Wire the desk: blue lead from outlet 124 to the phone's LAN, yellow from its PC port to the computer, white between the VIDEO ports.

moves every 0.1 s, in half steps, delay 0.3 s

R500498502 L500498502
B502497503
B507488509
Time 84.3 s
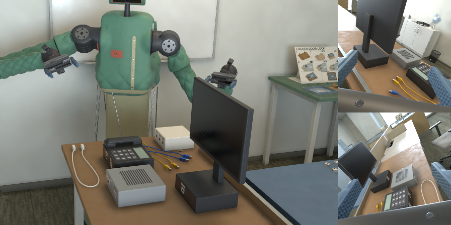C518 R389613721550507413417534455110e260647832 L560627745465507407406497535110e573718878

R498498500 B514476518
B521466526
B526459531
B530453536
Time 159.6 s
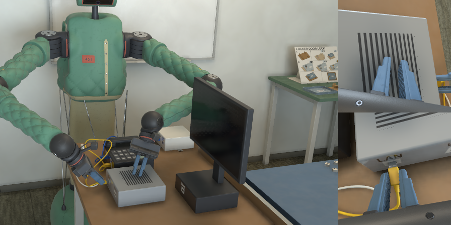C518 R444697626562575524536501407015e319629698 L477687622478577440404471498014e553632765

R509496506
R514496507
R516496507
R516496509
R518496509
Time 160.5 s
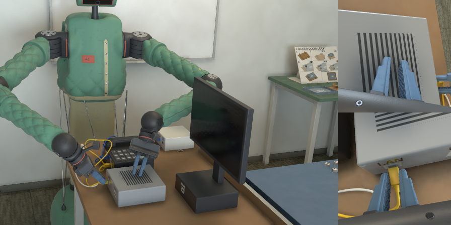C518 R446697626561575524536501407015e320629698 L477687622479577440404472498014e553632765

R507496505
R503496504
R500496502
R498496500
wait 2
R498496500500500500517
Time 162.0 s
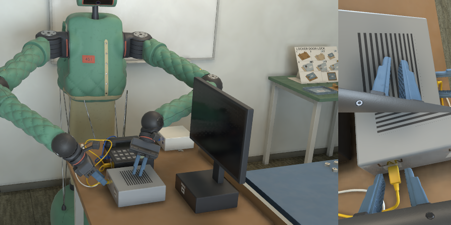C518 R446696626562575525536501407032e320630698 L477687622478577440404471498014e553632765

R463454489 L499438504
R474466493 L501454504
R484478493 L500470502
R491486496 L500482500
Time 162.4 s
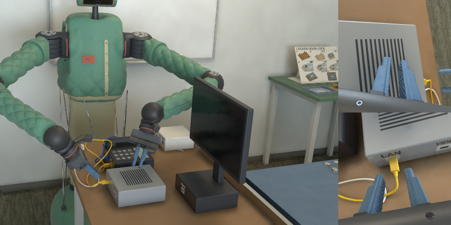C518 R439688623562575524536500407032e315625698 L476676623478577440404471498014e554628764

hold
hold
hold
hold
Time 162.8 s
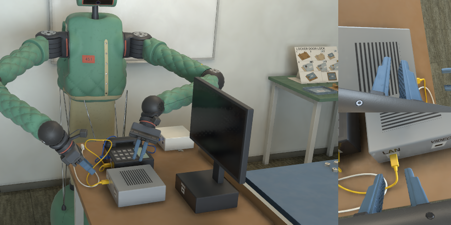C518 R435684622562575525536501407032e313622698 L476671622478577440404471498014e555625764

R495492515495496497497 L491490516500498500513e492498491
R488484531493494495500 L478482533502496498500
R478470550488490492500 L463470557504496497500
R468458562484486491500 L448464574505494497500
R463450569481484490500 L440464584507494494500
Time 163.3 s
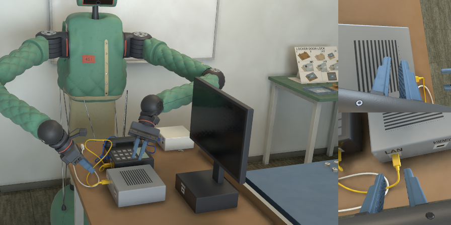C518 R435683624562574524538498408029e311622699 L475670625479577440404471497014e555624764

R463448567481484490500 L438470586507494494500e497486495
R460446565483484489500 L439474588507494494500e494484491
R460442563483482489500e444490524 L439476588505494497500e492486489
R460440563483482489500 L439480588505494497500e489492488
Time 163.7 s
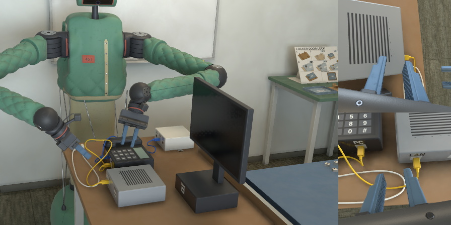C518 R428674637565573521546484413029e295620703 L464663641484580442404475491027e558620766

R460436563484484491500 L437484593507494494500e487492484
R460438561486484491500 L439488590507494494500e481494479
R458436562485484489500 L435490591505494495500
R458438562483484489500 L435494589505494497500
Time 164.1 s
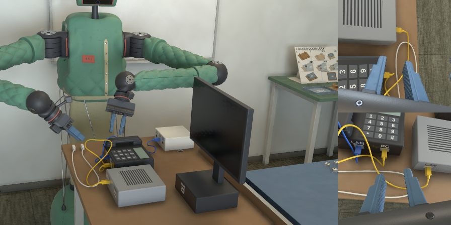C518 R419662651568571520555469422029e279616711 L451659660490583445403478486027e558616766

R458436562484484491500 L435498589505494497500
R458434562484484491500e454488534 L435504589505494495500e462502465
R460436561485484489500e456488536 L436508587505494495500e455500460
R458434564483482487500 L434512587507494494500e453506459
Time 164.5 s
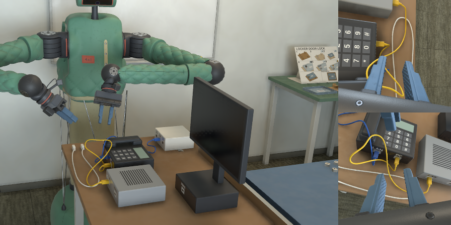C518 R410649664571568519560455434029e264614719 L437657680495585447404482480027e555614762

R456436564483482487500 L434516587507494494500e442514455
R457436566483482487500 L434522585505492495500e437518454
R459440568483480487500 L435532581505492495500e433524455
R461442569481480488500 L436540575505494493500
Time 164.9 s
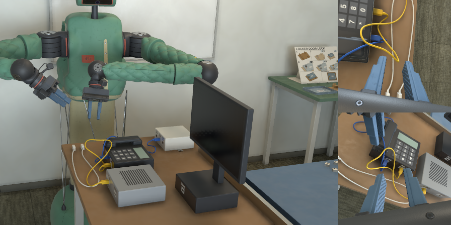C518 R400635678574564519563442449029e252610729 L422660699501587450404487475027e546614755

R460446574479480486500 L437550570505494493500
R462454575478478484500 L437560562505494493500
R468464574480478482500 L443570553505492493500e421544465
R479476566482480483500 L456570536505494495500e430508469
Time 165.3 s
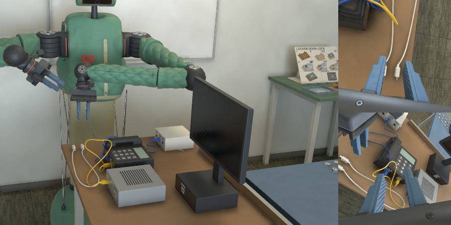C518 R391623692577560521563430467029e241608741 L408668716508588453405492470027e531618745

R485486556485484487500 L466566521503496495500e446496474
R494494540490488492500 L479548508501496496500e464510485
R497496525493492493500 L489532506e478520494
R503498514 Le489508498
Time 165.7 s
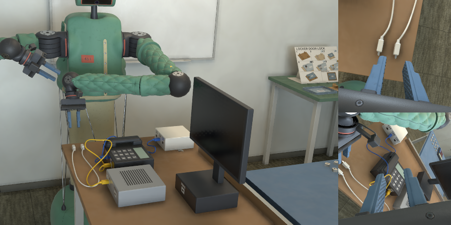C518 R384616707581554524557419488029e232608752 L397683725514589457406498465027e515625737

L500502502
hold
hold
L505510495502500500500
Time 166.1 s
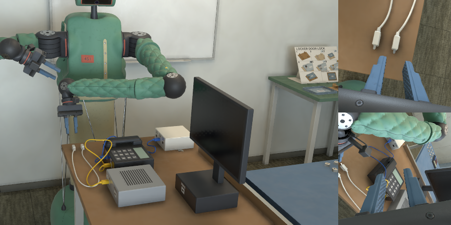C518 R384616712582551525554416494029e229609756 L394689726516589457407500464027e509626735

L508524488
L511536483
L510540481
L509538482500500502500
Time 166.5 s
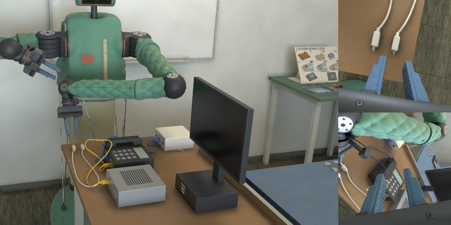C518 R383616712582551525554416494029e229609756 L395691725517589458407500464027e509627735

L507530486
L504520491
L504510497
L502502500
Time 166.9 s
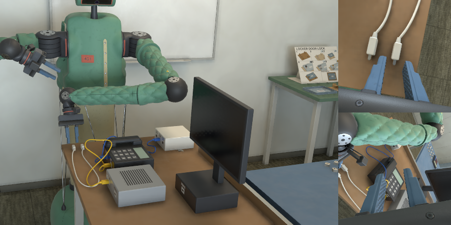C518 R384616711582552526555416494029e229609756 L397700721516590459407500464027e511631737

L502498502
hold
L500496502500500500473
hold
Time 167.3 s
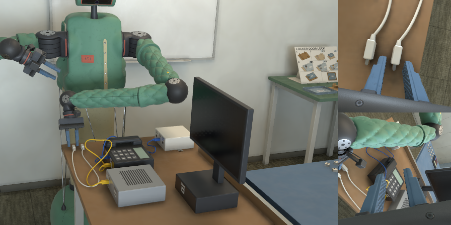C518 R383616712582551526554416494029e229609756 L397703719516590458407500464027e512633738

hold
hold
hold
hold
hold
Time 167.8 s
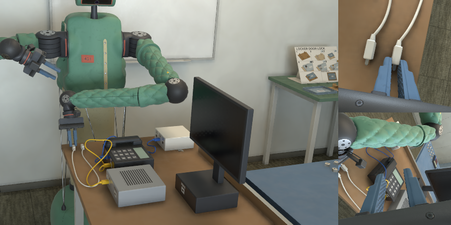C518 R383616712582551526555416494029e229609756 L397702719516590459407500464011e512633738

hold
L500488498498504502500
L496476491499508504500
R501496504 L492460483498514509500e515472501
R501496504498500500500 L490444482496520511500
L491426486493524516500
R501498504498500498500 L494414491493528518500
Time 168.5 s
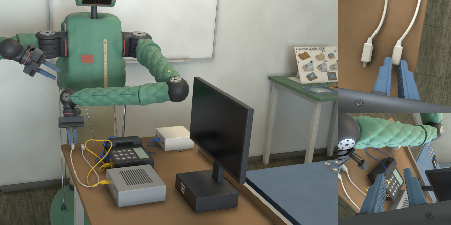C518 R383616712582551526554416494029e229609756 L396699718512590458405498468011e513631738

L500408502493530518500e556458523
R501496504498502500500 L504404509491530518500e557456527
R501496504498502500500 L506406517491528518500e564460532
R501496504498500498500 L511402522493530518500
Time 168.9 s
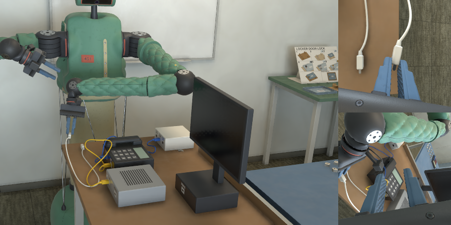C518 R383616712582551525554416495029e229608757 L394683715493588453402486487011e521623740

R501496504498500498500 L511404524493530518500
R501496504 L511406524491528518500e564472544
R501496504498500500500 L511406524491528518500e560466545
R501496504498500498500e502498498 L510402518491530518500e556470546
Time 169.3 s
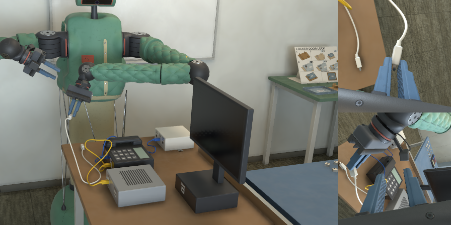C518 R383616712583551524553416496029e229609758 L396662718471583452404473510011e536613747

R501496504498500498500 L506406511491530518500e550480543
Re503494495 L505408503491528518500e543482538
R501500504498500500500e507502493 L502426498493524516500e530492528
Re503508495 L498438490493520514500e519496521
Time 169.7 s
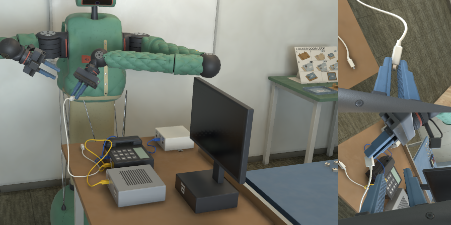C518 R383616712583551523553415497029e228608758 L398641722450575456413462532011e549605757

R501496504 L498458490494514509500
L498472492497508507500
L500484498
hold
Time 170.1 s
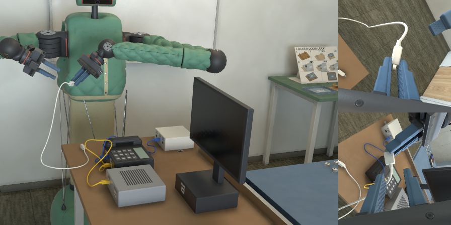C518 R383616712583551522553415498029e228608759 L398627721436567462425455548011e556601763

hold
hold
hold
hold
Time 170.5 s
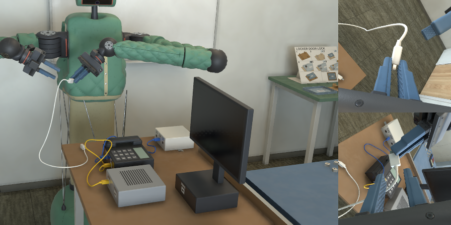C518 R383616712583551522553415498029e228608759 L398624720434565463427454550011e557601764

R503498504 L501498504
hold
L503498504
hold
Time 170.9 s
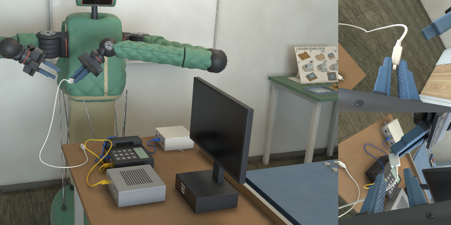C518 R383616712583551522553415498029e228608759 L398624720434565463427454550011e557601764

hold
hold
R516504507498500498500e511498485
R529514510e517500476
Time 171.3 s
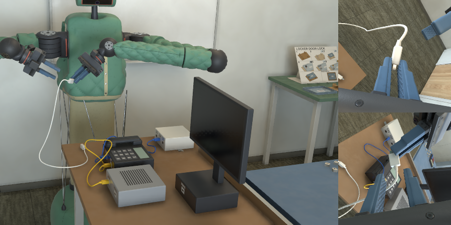C518 R383616713583551522553415498029e228608759 L398624720434565463427454550011e557601764

R539522512
R544524513
R541520512
R533516512
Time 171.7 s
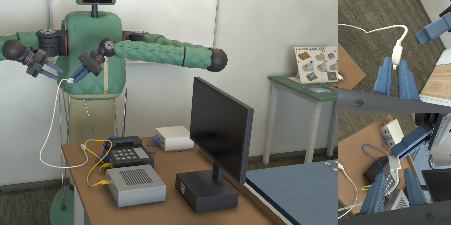C518 R387618714583551522552415499029e229607757 L398624720434565463427454550011e557600764

R520508510
R512504508
hold
R503498504
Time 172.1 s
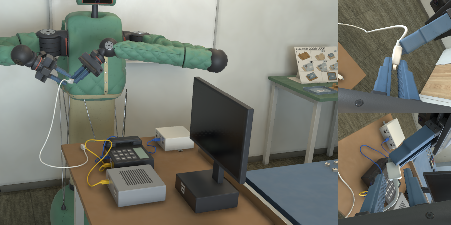C518 R395623715583551522552415498029e233610751 L398625720434565463427454550011e557600764

R502498502500500500471
hold
hold
hold
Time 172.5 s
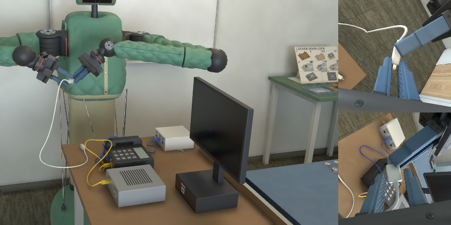C518 R396624716583551522552415499029e234610750 L398624720434565463427454550011e557600764

R501496504
hold
hold
L500498502500500500518
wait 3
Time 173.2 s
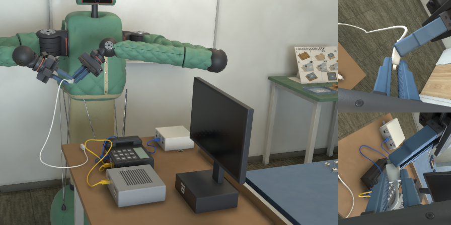C518 R396624716583551522552415499019e234610750 L398624720434565463427454550011e557600764

L503496505
L510488508
L519480512
L533466522
R506498499502502500500 L544460524500500500485
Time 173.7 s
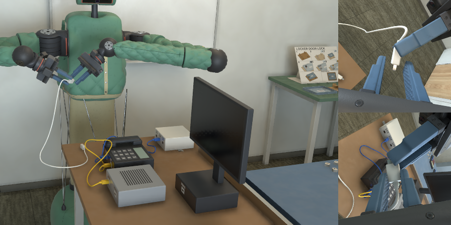C518 R396624716583551522552415499019e234610750 L398624720434565463427454550029e557600764

R519498474507504503500 L542478506499496496500
R535500442511508504500e544506446 L535504483501490494500e511494514
R546502417516510507500e558506433 L534522466502486491500e504500507
R550502408520512508500e567508427 L538528457502484489500e505502505
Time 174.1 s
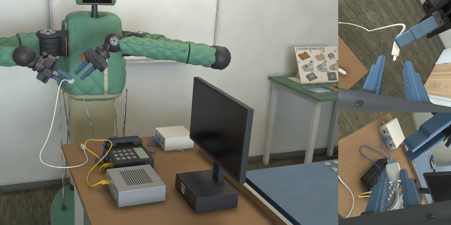C518 R396624715584550522552415498019e234610750 L404618723434565463427454550029e563597770

R551502410520514508500e567506431 L542530457500482490500e503506504
R551500412520514508500e568504435 L542528457500482490500e503504504
R551500410520514508500e571504436 L546530454500482490500
R549504410519516510500e577498437 L545532450500482490500
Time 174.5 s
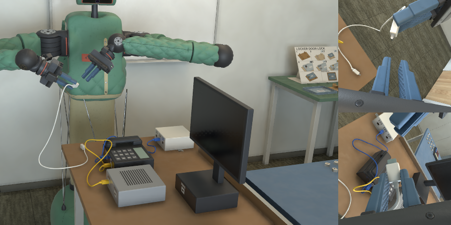C518 R405625699583551522555418484019e245611737 L412622716442570458420458542014e565596773

R546506409519516512500e576498441 L546536446500482488500
R546510409521516512500e582502442 L549538441500480488500
R548514406523516512500e586502443 L552540436500478488500
R546516409521516512500e587500447 L553542438498480490500
